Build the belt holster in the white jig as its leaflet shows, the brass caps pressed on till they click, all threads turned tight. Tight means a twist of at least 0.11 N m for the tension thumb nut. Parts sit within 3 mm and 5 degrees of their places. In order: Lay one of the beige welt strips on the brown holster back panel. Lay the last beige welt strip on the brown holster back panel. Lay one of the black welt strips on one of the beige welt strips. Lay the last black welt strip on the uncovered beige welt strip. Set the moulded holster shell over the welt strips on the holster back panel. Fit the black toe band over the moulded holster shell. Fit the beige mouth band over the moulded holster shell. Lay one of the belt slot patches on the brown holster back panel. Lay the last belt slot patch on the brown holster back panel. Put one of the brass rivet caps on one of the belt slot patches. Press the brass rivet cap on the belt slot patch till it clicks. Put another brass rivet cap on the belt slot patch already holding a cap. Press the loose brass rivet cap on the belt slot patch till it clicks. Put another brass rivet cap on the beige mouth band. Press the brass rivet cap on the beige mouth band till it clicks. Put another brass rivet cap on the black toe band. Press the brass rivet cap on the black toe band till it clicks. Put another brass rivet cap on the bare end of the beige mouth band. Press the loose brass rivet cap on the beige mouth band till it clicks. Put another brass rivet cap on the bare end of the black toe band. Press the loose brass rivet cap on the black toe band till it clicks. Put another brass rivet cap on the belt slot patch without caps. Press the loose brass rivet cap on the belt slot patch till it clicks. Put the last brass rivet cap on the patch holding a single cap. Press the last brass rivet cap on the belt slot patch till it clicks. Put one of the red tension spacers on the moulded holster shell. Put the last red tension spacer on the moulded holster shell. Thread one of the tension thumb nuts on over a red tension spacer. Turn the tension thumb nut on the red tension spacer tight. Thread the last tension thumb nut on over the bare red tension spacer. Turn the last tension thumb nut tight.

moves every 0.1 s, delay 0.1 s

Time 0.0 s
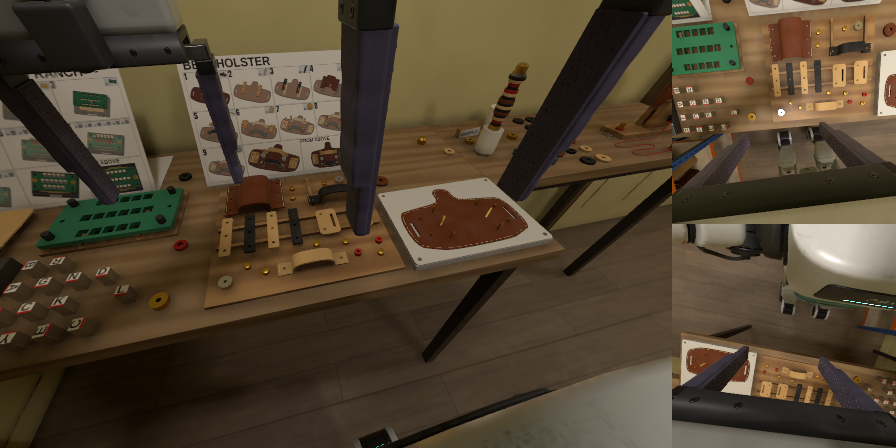C546 R524536288500600500404500471128e597487288 L456549310500600500596500529128e406493255 E484546

hold
R500497500 L500498500
R500491500e500491500 L500491500e500491500
R500483500e500482500 L500483500e500482500
R500477500e500478500 L501477500e500478500
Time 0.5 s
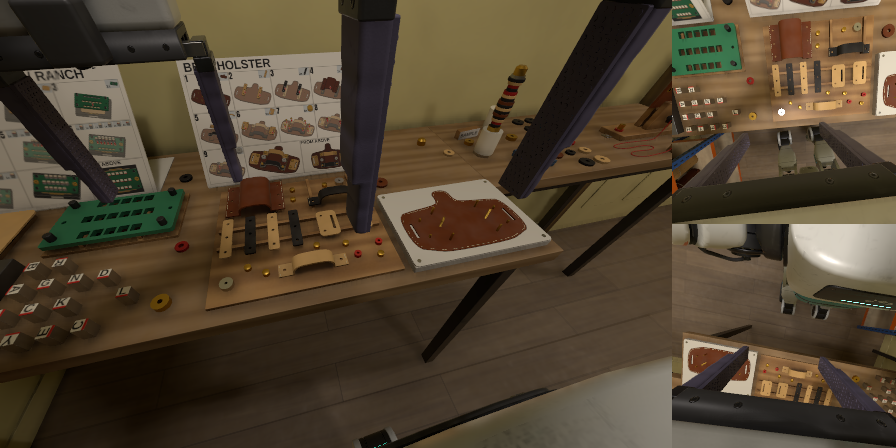C546 R524536288500600500404500471128e597488287 L456548310500600500596500529128e406494255 E484546

R500475500e499478499 L500475500e501478500
R500477500e499479499 L500476500e501479500
R500480500e500480500 L500479500e500480500
R500481500e500480500 L500481500e500480500
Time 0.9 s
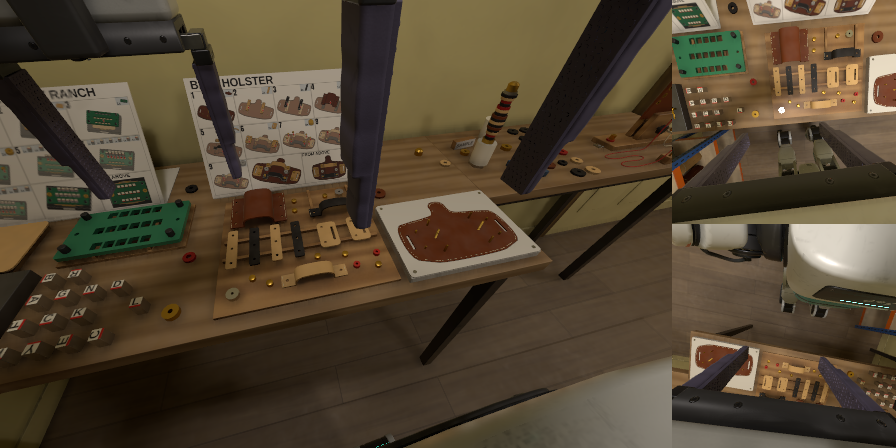C546 R524535288500600500404500471128e597486287 L456547310500600500596500529128e407493255 E484546

R500481500e500480500 L500482500e500480500
R500485500e501481501 L500485500e499481500
R500492500e501488502 L500492500e498488500
hold
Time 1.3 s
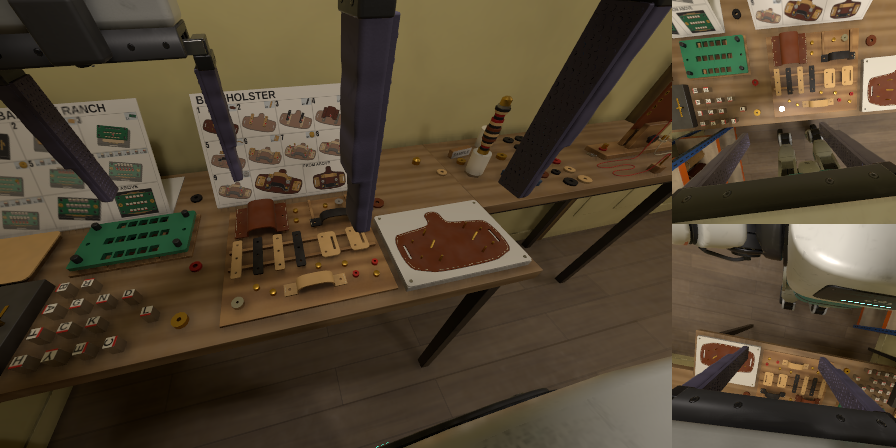C546 R524536288500600500404500471128e597487287 L456548310500600500596500529128e407494255 E484546

hold
hold
hold
L494499493
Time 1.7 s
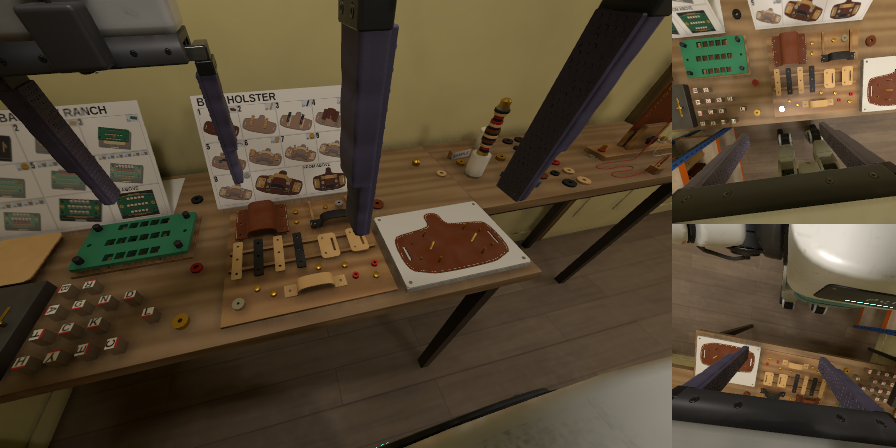C546 R524536288500600500404500471128e597487288 L456549310500600500596500529128e406493255 E484546

L487500486
L479500478
L474499472
L469499466
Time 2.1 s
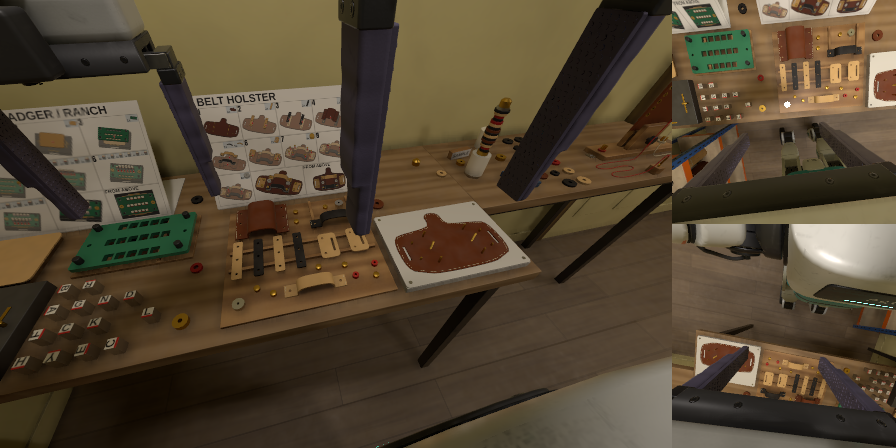C546 R524536288500600500404500471128e597487288 L449549303500600500596500529128e400494250 E484546

L465500462e469508462
L462500460e470511458
L462499459e472516458
L462500459e475520458
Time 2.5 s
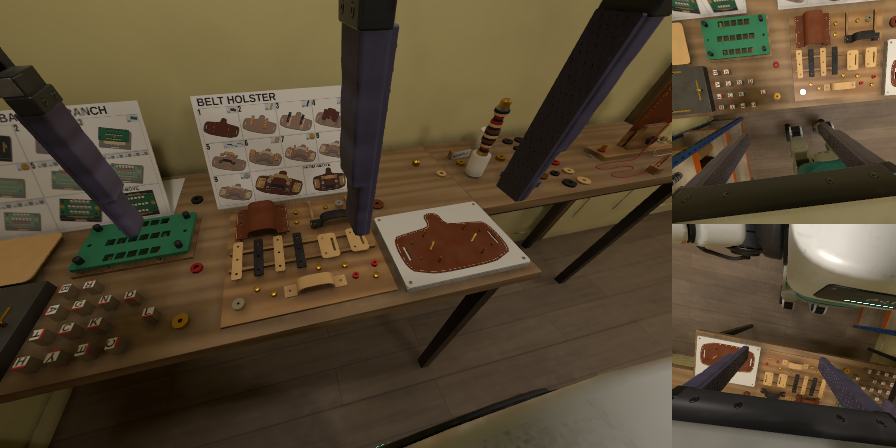C546 R524536288500600500404500471128e597487288 L434549286500600501596499529128e387498233 E484546

L464500461
L467500464
L471499469
L477499476
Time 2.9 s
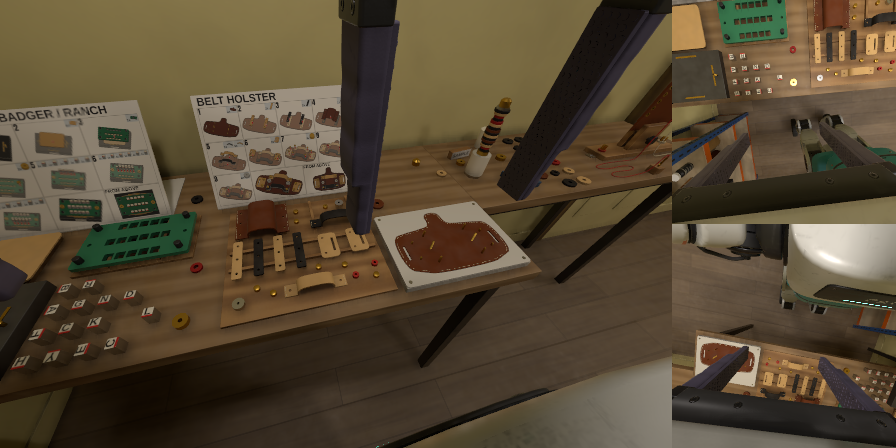C546 R524536288500600500404500471128e597487288 L419549269501600501596499529128e377508215 E484546

L484500483
L492500491
hold
hold
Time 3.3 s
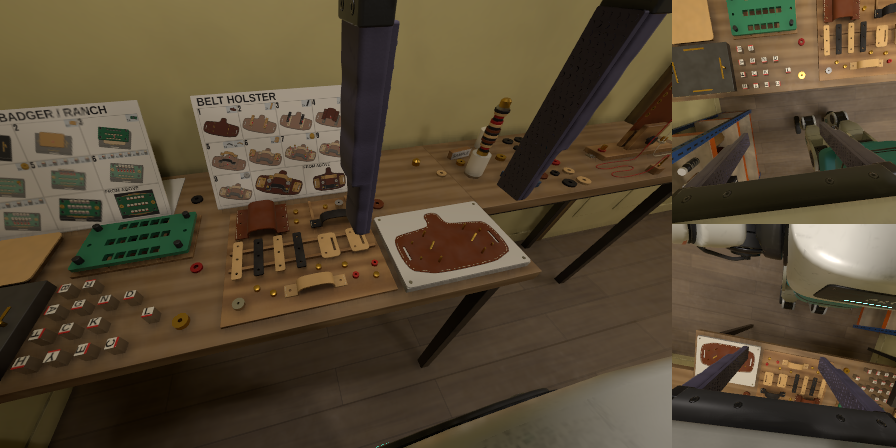C546 R524536288500600500404500471128e597487288 L413549263500600501596500529128e374514208 E484546

hold
B501500501
B510500505
B524500512
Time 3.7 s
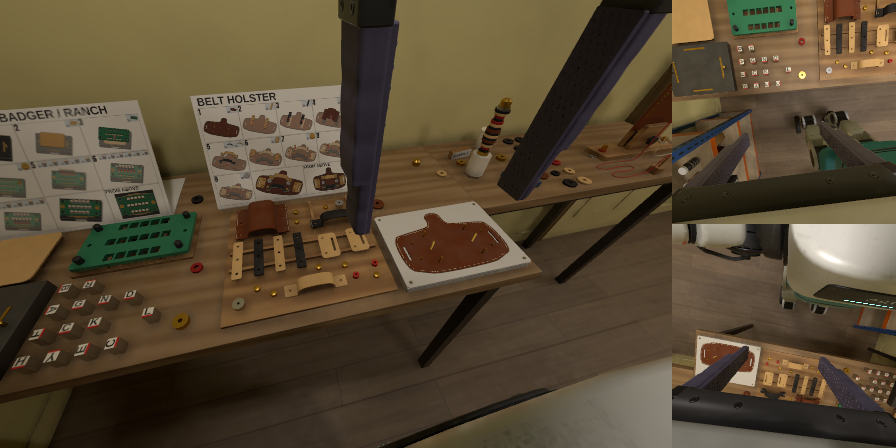C546 R524536288500600500404500471128e597487287 L413549263500600500596500529128e374514208 E484546

B538501519
B546501523
L498501501 B545501523
B535500518
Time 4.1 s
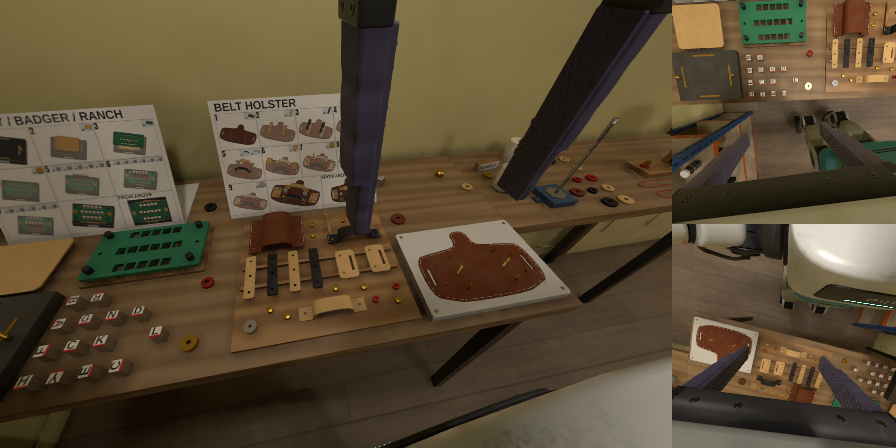C546 R524536288500600500404500471128e599487284 L413549263500600500596500529128e375514206 E484546

L501499498 B519500510
hold
hold
hold
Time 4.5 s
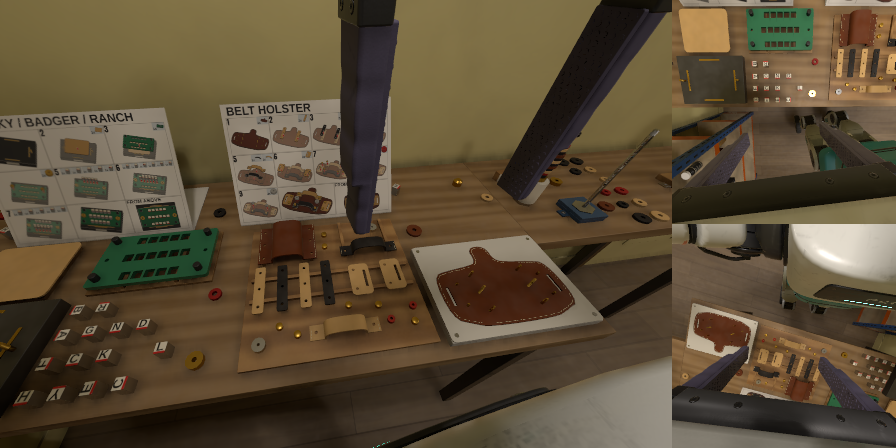C546 R524536288500600500404500471128e597487288 L413549263500600500596500529128e374514208 E484546

hold
hold
hold
hold
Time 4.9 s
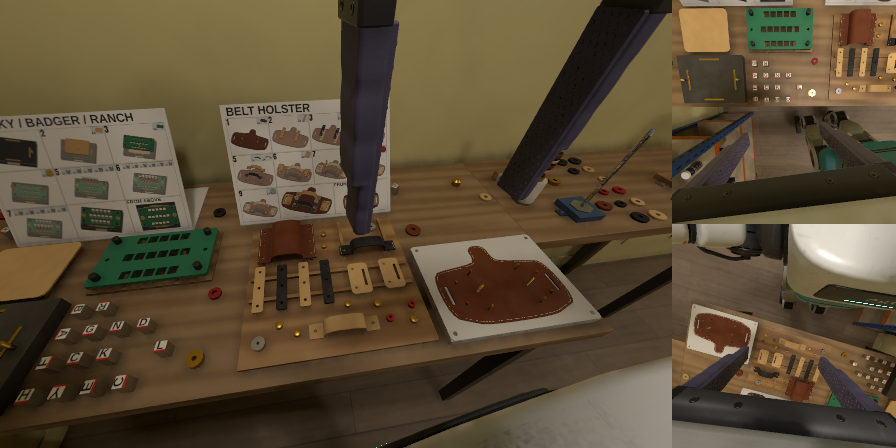C546 R524536288500600500404500471128e597487288 L413549263500600500596500529128e374514208 E484546

hold
R500500501500501501500
R500499501500503502500
R501498502500505502500
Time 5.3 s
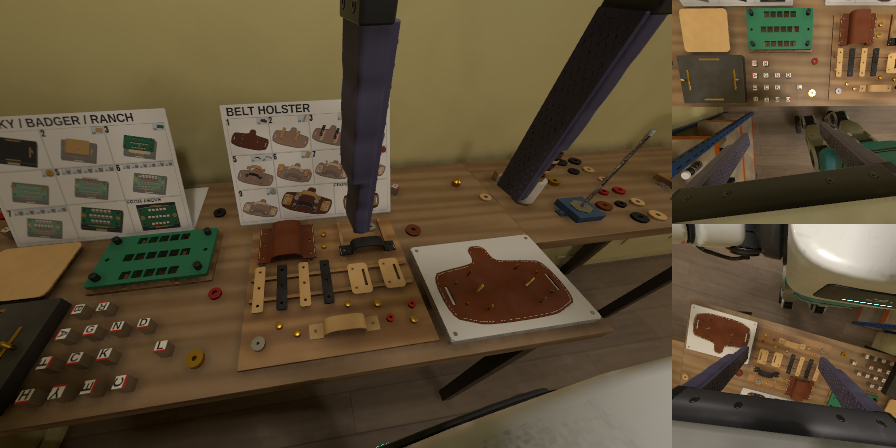C546 R524536288499600500404499473128e598487288 L413549263500600500596500529128e374514208 E484546

R501497503501507503500
R500496504501509505500e510506499
R501496505501511506500e512508499
R502495506500513507500e514509497
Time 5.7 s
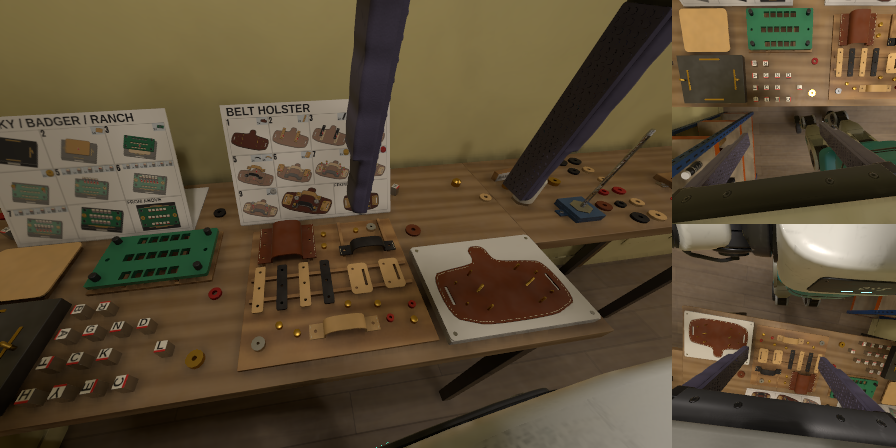C546 R525535290493600501401493484128e601488287 L413549263500600500596500529128e374514208 E484546

R502494506500515508500e516510496
R502493507500517509500e517511496
R503492508499519511500e519512494
R504491510498521512500e520514493
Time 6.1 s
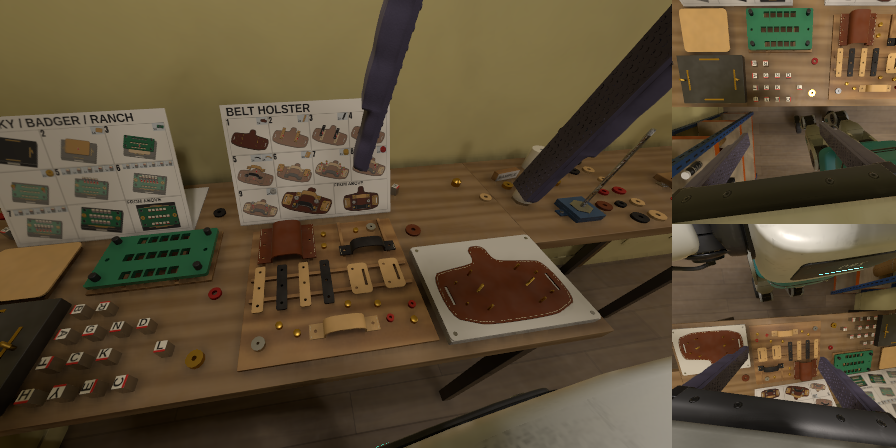C546 R525532293480598504402480508128e607492285 L413549263500600500596500529128e374514208 E484546

R504490510498522513500e520517493
R505488510497523514500e521519492
R507487511496524515500e522520490
R508487512494526517500e522523489
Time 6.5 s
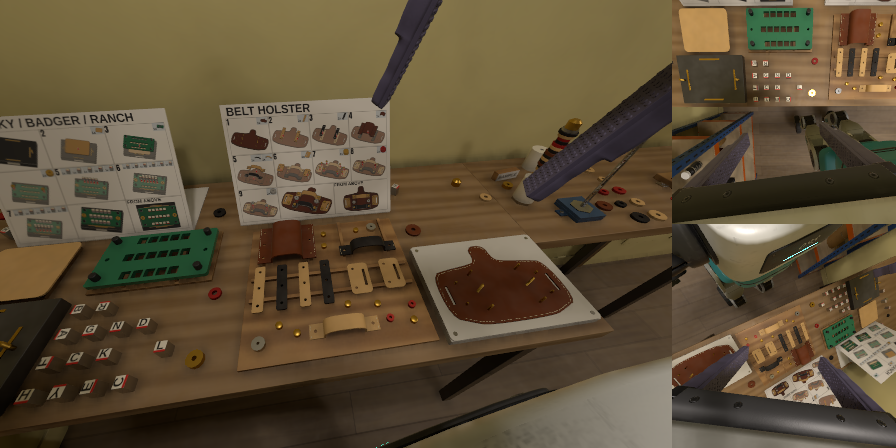C546 R528527297463592510417462541128e617500282 L413549263500600500596500529128e374514208 E484546

R509486512492527518500e522526489
R510485513491527520500e521528488
R512484513490528521500e521530486
R515483513489528523500e520534485
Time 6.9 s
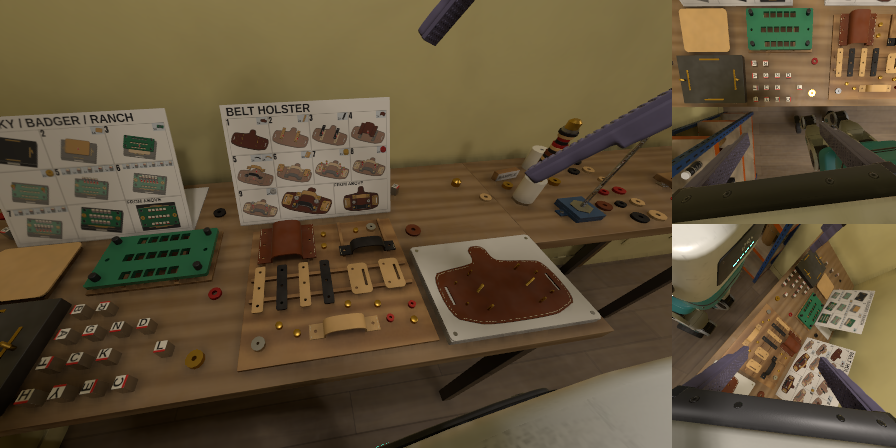C546 R532521303443580518455451574128e627511277 L413549263500600500596500529128e374514208 E484546

R518482513487528525500
R521483512484527526500
R523486510482525527500
R523490504481519526500
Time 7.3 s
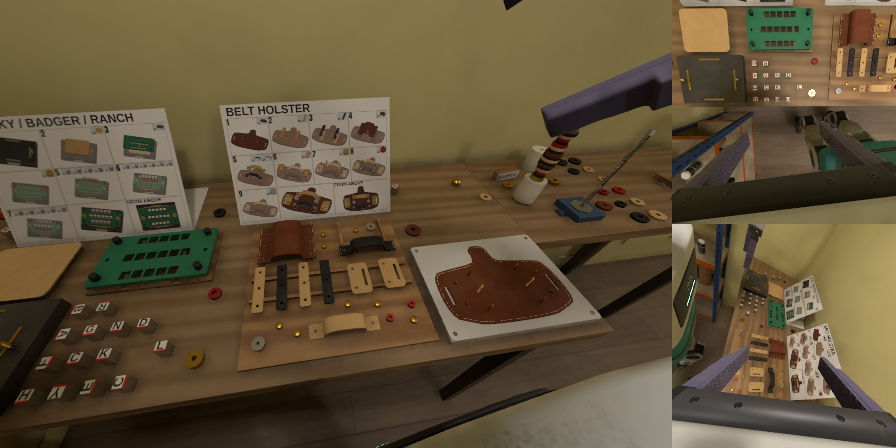C546 R540513308426560531508463593128e635527270 L413549263500600500596500529128e374514208 E484546

R520498494483507522500
R512506483489493515500e500540494
R503511475496482507500e497529502
R498510471502476503500e495521508
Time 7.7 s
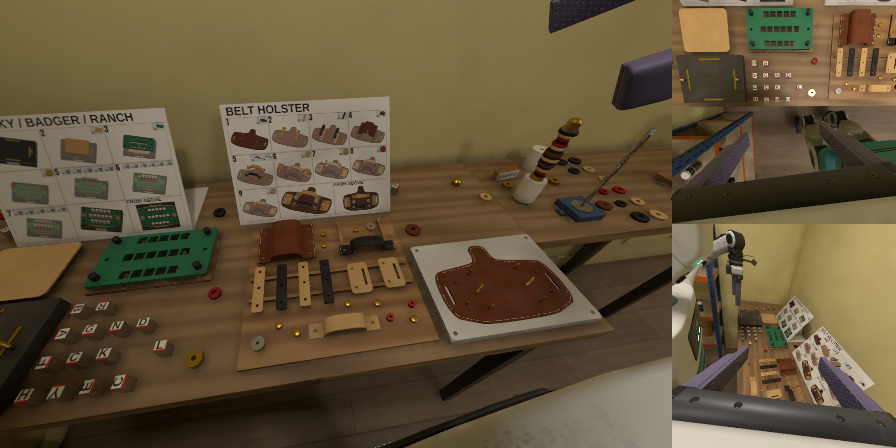C546 R547512305414544525522488597128e637546264 L413548263500600500596500529128e374514208 E484546

R497509468505472503500e495515508
R499506466507470504500e495513510
R501503465509469506500e494511512
R503500465510468508500e493511514
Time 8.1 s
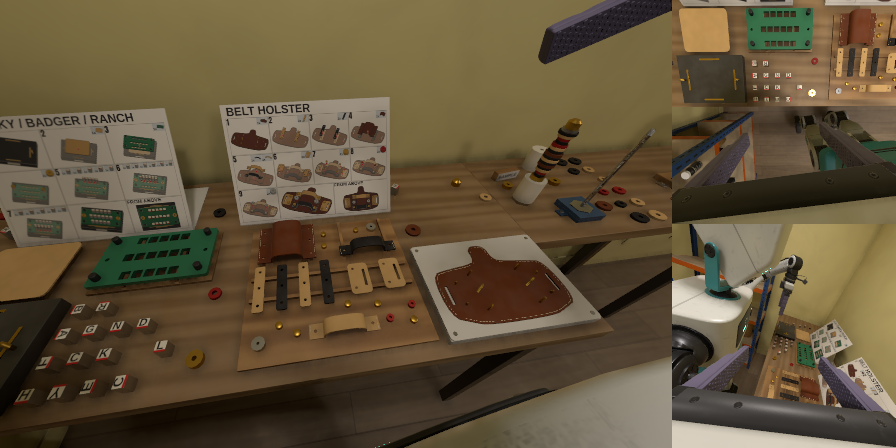C546 R547516289408538486477479595128e635554268 L413549263500600500596500529128e374514208 E484546

R506498466509468510500e492510515
R508498469508470512500e489509518
R508498476506472511500e489509519
R506501484502477508500e487507521
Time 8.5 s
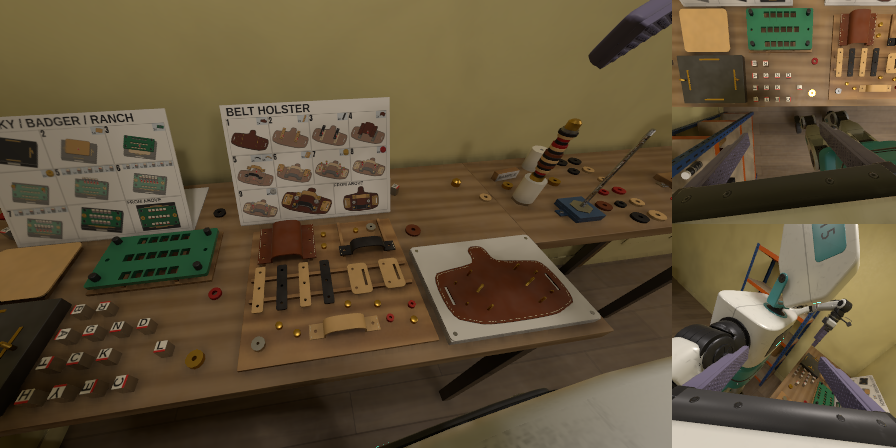C546 R550516275418527449442461571128e631559275 L413549263500600500596500529128e374514208 E484546

R500507495497483502500e486507521
R492514506491490493500e484506522
R482522515486497482500e482506524
R473531522483504472500e481505524
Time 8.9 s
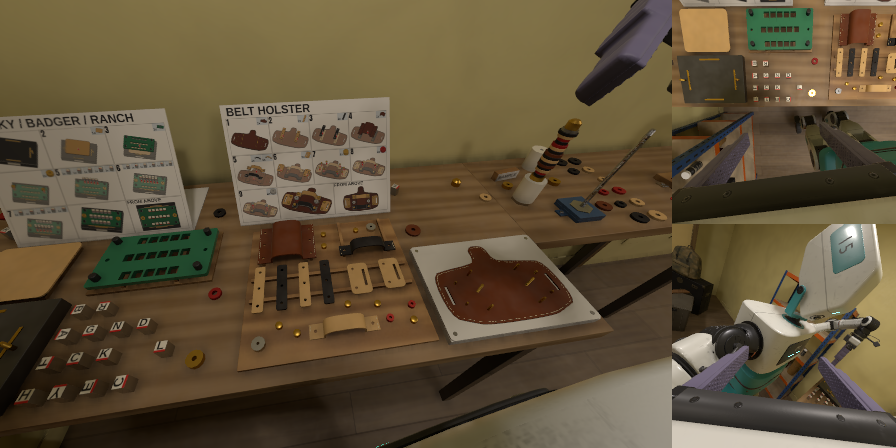C546 R548520275433524430426468560128e625562284 L413549263500600500596500529128e374514208 E484546

R467535526481510467500e480504523
R466537526482514465500e481502520
R467539524484516464500e481501519
R469539522486518464500e481499518
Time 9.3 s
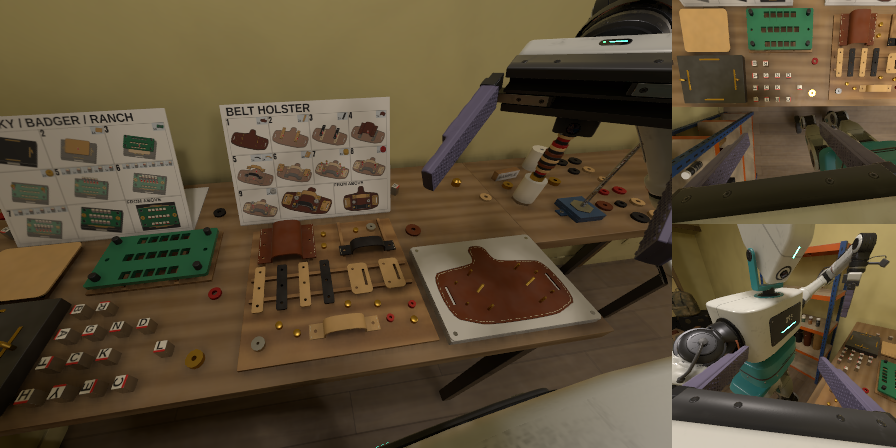C546 R534535285439538431434522571128e615563295 L413549263500600500596500529128e374514208 E484546

R470538521488519465500e482497517
R472537520490519467500e482495516
R474537519492520468500e482495515
R477537519494521469500e482494514
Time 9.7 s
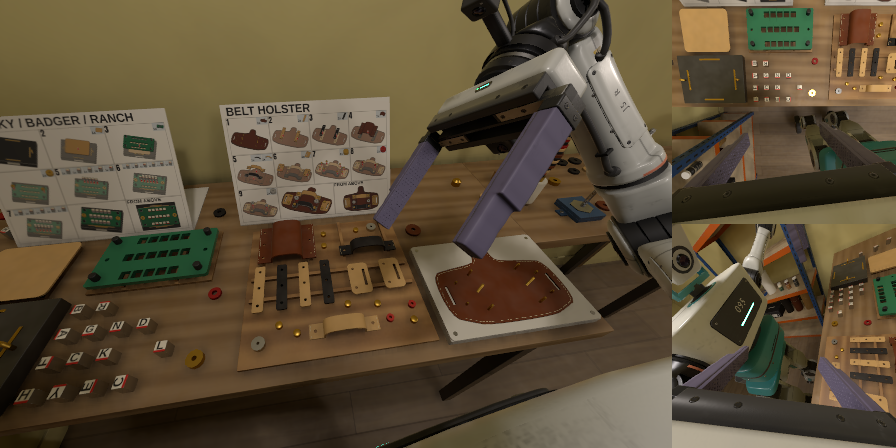C546 R521552294446557438476560576128e607562303 L413549263500600500596500529128e374514208 E484546

R480535518496521470500
R482533517498521472500
R484531517500521474500
R487529517501521476500
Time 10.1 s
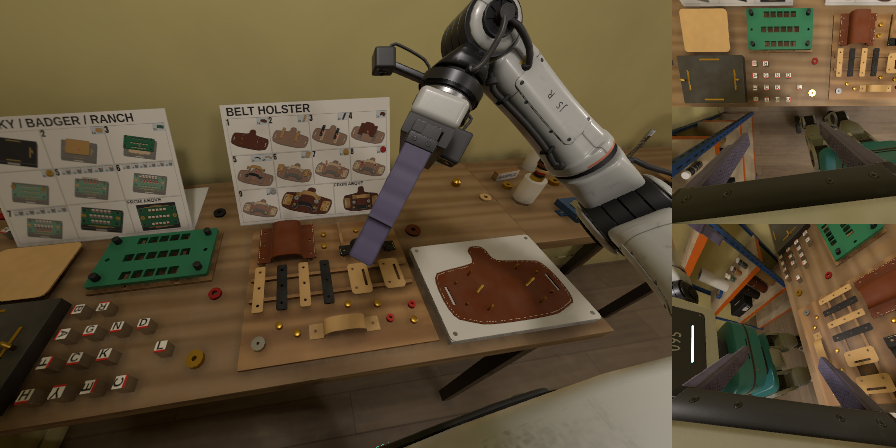C546 R513565300457574448522565573128e598558309 L413549263500600500596500529128e374514208 E484546

R490527517503521478500
R492524517505520480500
R493521517506520482500
R495519517506519484500
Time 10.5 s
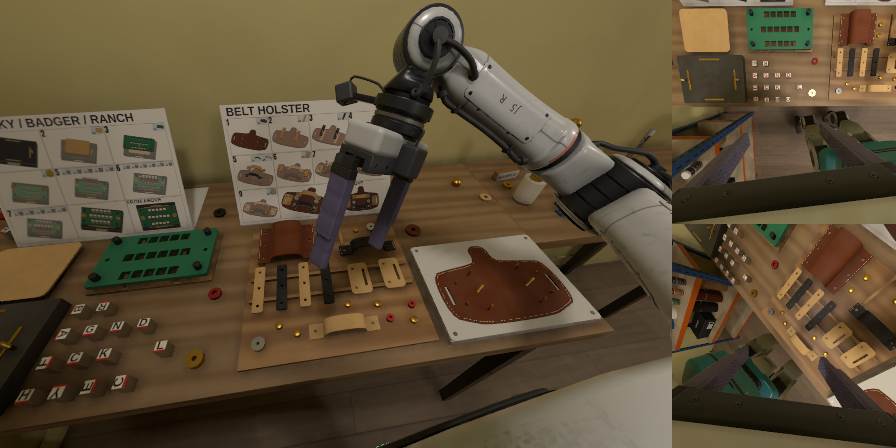C546 R508578309473589464567544559128e591554313 L413549263500600500596500529128e374514208 E484546

R497517517507518486500
R498515516508517487500e490489505
R498512516508515489500e489487505
R498510515507514491500e490490504
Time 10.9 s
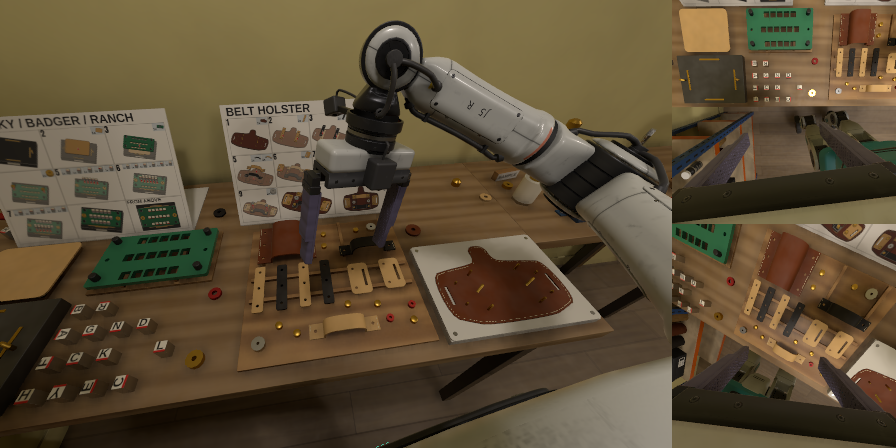C546 R507586316486597480588521541128e585550316 L413549263500600500596500529128e374514208 E484546

R500508514507513492500e492492503
R501507513507511493500e492492503
R500506511507510494500
R500504510506509496500
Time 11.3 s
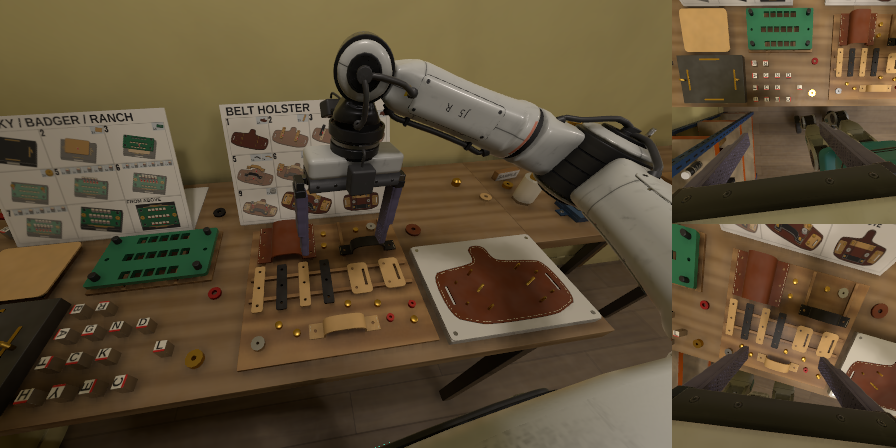C546 R506589322495600492596507525128e581545318 L413548263500600500596500529128e374514208 E484546

R500502508505506497500
R501502506504505497500
R500502504502504498500
R500501502501502499500
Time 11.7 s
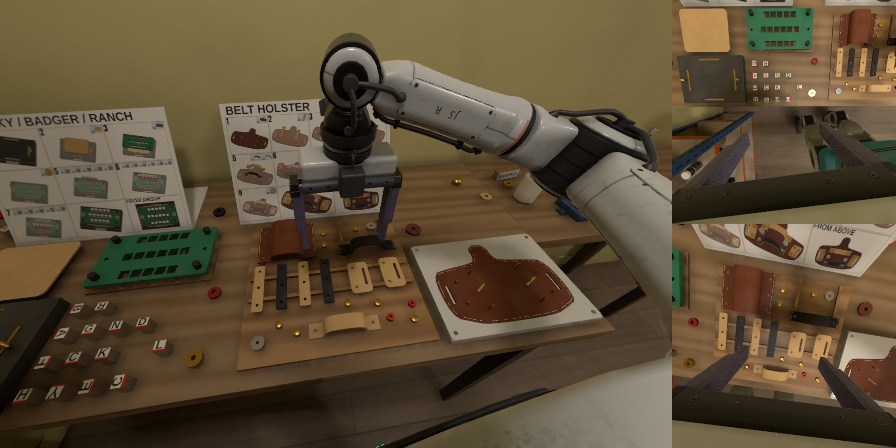C546 R507590325500600499599500516128e579544318 L413548263500600500596500529128e374514208 E484546

hold
hold
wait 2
E495504
E479514
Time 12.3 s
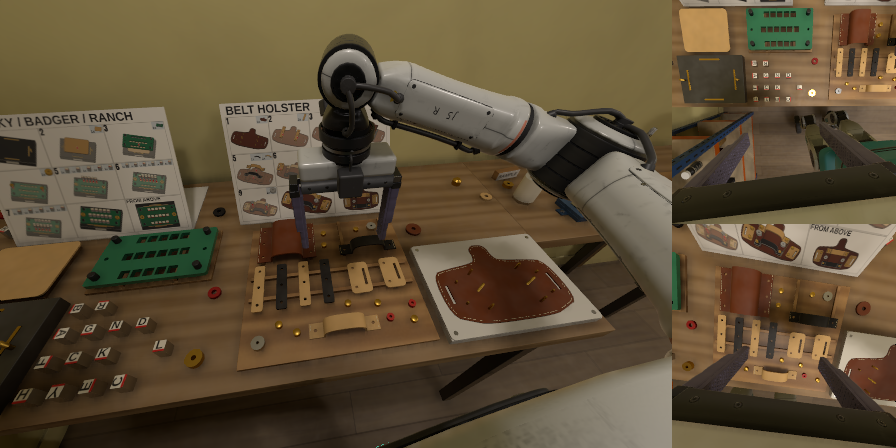C546 R507590325500600500599500515128e578544318 L413548263500600500596500529128e374514208 E484546

E464524
E461526
hold
hold
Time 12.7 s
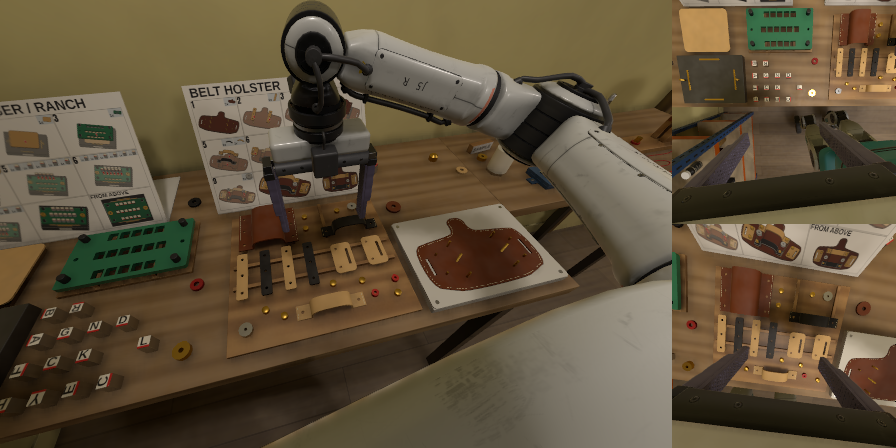C550 R495588326500600500596500526128e567542327 L410546253500600500592500540128e378512194 E477550

hold
hold
hold
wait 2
R497502499500500500460e499495500
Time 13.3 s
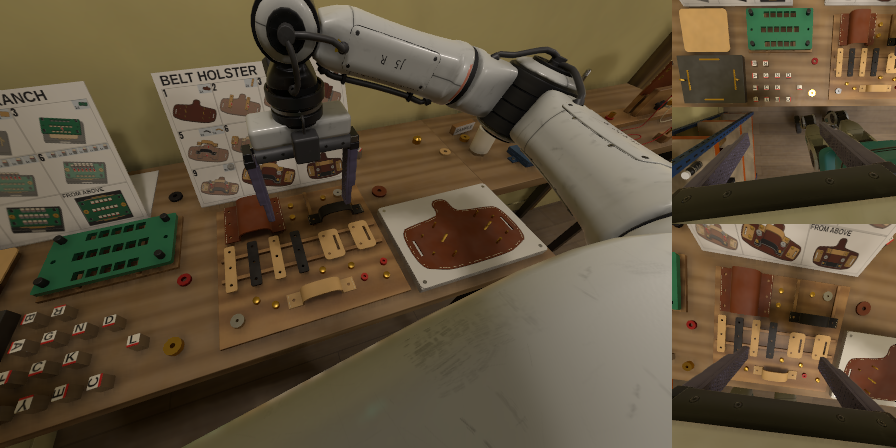C552 R491588326500600500595500531128e563542330 L409546249500600500590500544128e379512189 E475552

R493505498500500501460e497494500
R487511496500500501460e491495500
R481516493e485499501
R473521490501500500460
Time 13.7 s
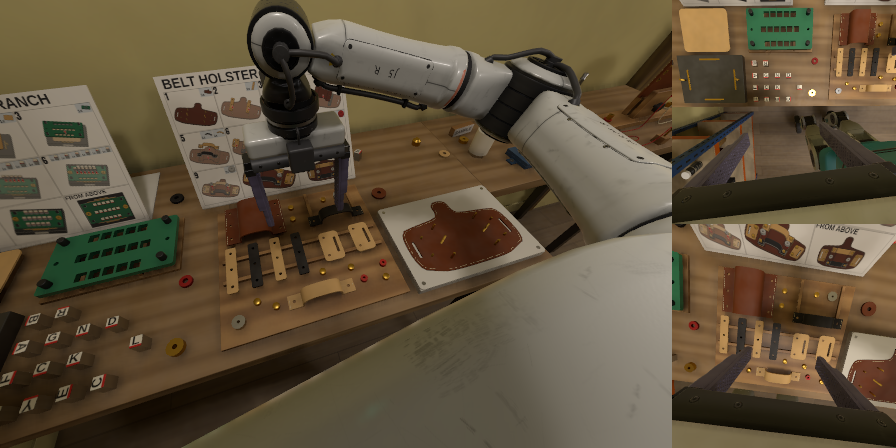C552 R488592325500600500595500531107e561542330 L409548249500600500590500544128e379513188 E475552

R468525488501500500460
R469530489500500500460
R475535491500500501473
R485529494500500501500
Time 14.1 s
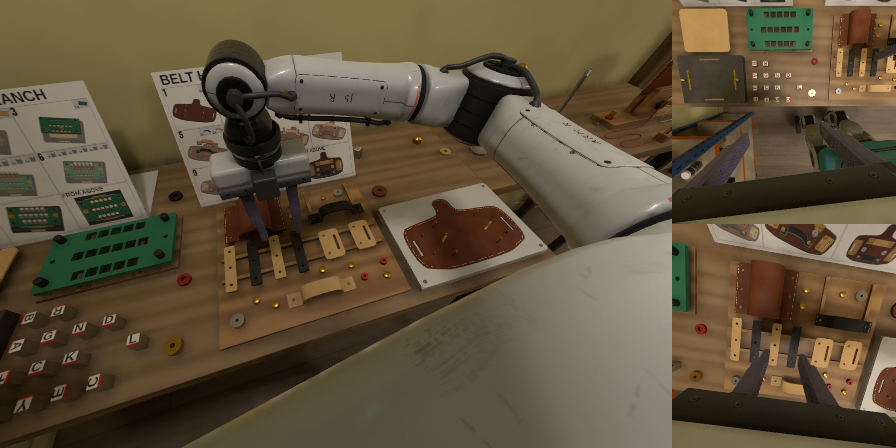C552 R477599320500600500595500531052e549543329 L409545249500600500590500544128e380512189 E475552

R495520498
R499511500
R500505500
R500502500
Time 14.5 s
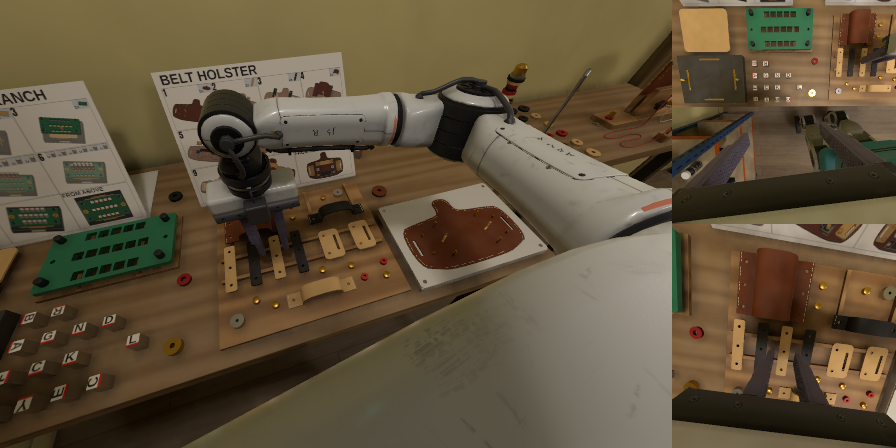C552 R472610318500600500595500531036e546548328 L409546249500600500590500544128e380512189 E475552

hold
hold
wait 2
R500502500
R500505500
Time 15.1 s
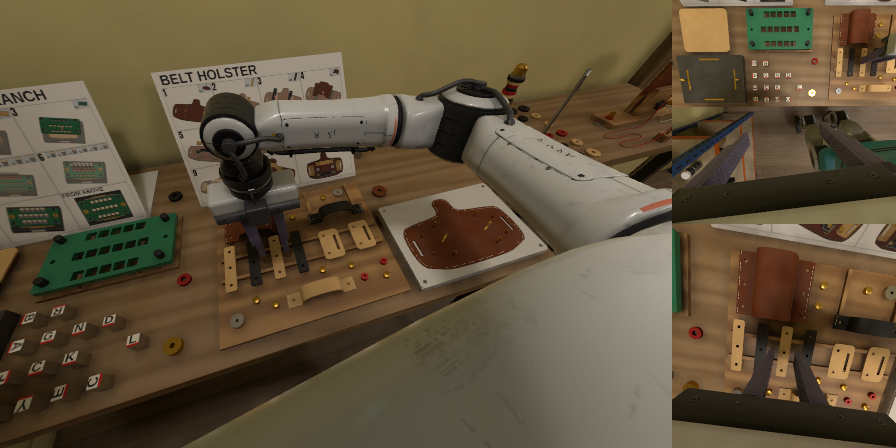C552 R472611318500600500595500531036e546549328 L409546249500600500590500544128e380512189 E475552

R500509500
R500513500
R500514500500499500500
R500512500
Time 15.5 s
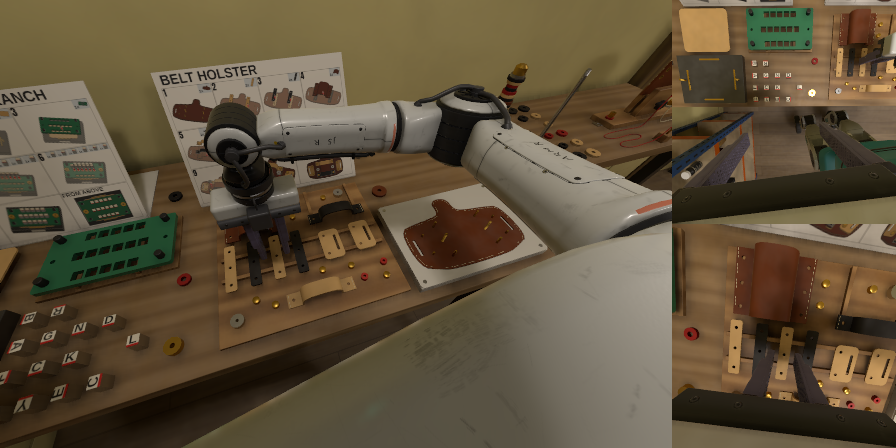C552 R472614318500600500595500531036e546550328 L409546249500600500590500544128e380512189 E475552

R500508500
R500504500
hold
hold
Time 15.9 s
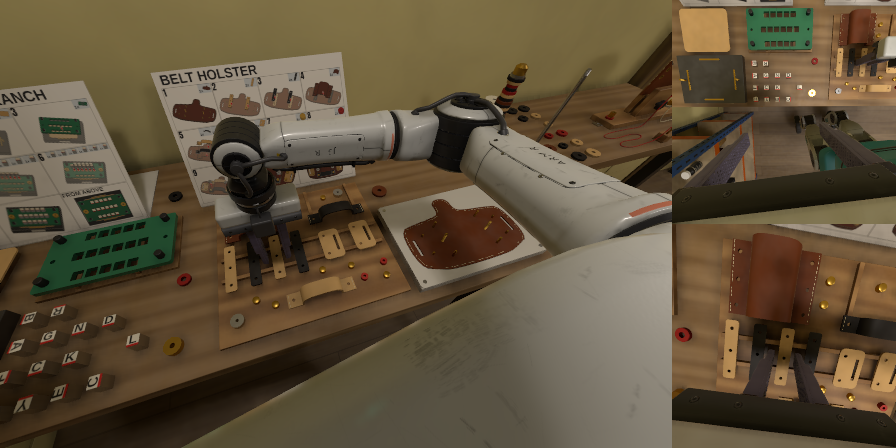C552 R472619318500600500595500531036e546552328 L409546249500600500590500544128e380512189 E475552

hold
R500499500500500500465
hold
R500500500
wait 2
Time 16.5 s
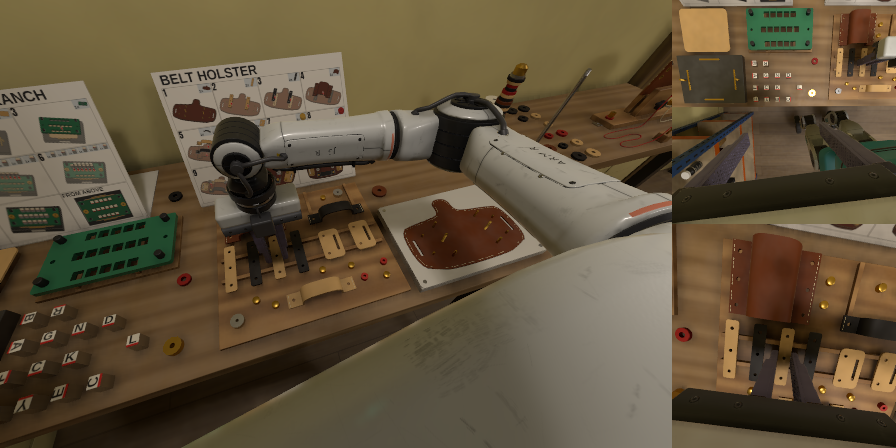C552 R472619318500600500595500531021e546552328 L409546249500600500590500544128e380512189 E475552

hold
R500498500
R500494500
R500485500
R501476500
